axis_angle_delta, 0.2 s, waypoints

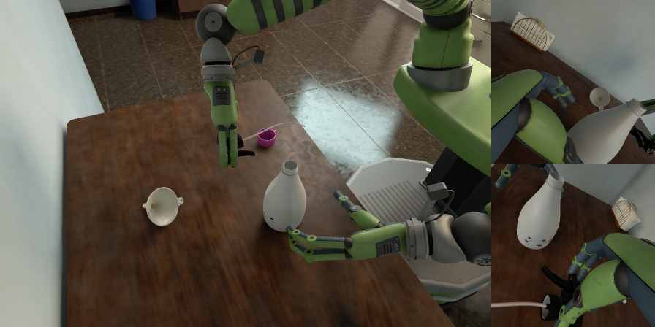R 775 -61 843, -2 -4 -100, 32 95 -4, 71, tips 15 -2 145, 23 86 144, 5 82 143. L 676 164 838, 32 -87 -38, -94 -34 0, 116, tips 15 25 142, 23 -106 143, 6 -106 144. Camera 924 433 1345, -24 -63 -73, -93 36 0

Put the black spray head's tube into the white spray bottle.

right position: 0.0 0.0 0.4; rotation: 0.12 0.85 -0.51 0.1; gripper: 5.6; thumb: 0.1 1.7 0.3; index: -0.1 -1.5 -0.2; middle: 0.1 -0.3 -0.1
left gripper: 11.6; thumb: 0.0 0.0 0.1; index: 0.0 0.0 0.0; middle: 0.0 0.0 0.0
